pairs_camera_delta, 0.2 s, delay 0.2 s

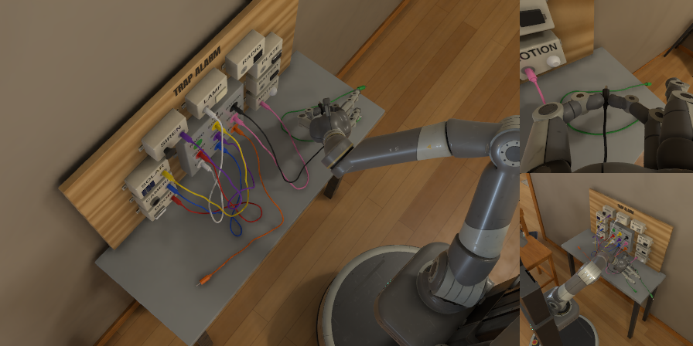R 180 -187 1582, -9 -54 84, 98 -17 -1, 5, tips 0 -16 158, 30 106 171, 0 13 161, -30 104 172. Base. Camera 1490, 3 -38 -92

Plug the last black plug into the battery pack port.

position x=-28 y=+5 z=-53 rotation rx=-2.2 ry=-10.3 rz=-19.6 grip=-5 thumb thumb_x=+0 thumb_y=+18 thumb_z=-12 index index_x=+0 index_y=-6 index_z=+3 middle middle_x=+0 middle_y=-30 middle_z=-22 ring ring_x=+0 ring_y=-7 ring_z=+4 | base forward=+0 left=+0 turn_left=+0.0
